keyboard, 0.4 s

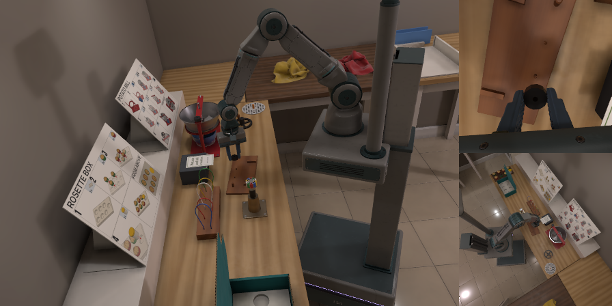R -100 922 1270, 0 100 0, -97 0 -23, 28. Base. Camera 995, -7 58 81, 99 13 0

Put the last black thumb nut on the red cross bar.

> a13 r71 w45 q28 x28
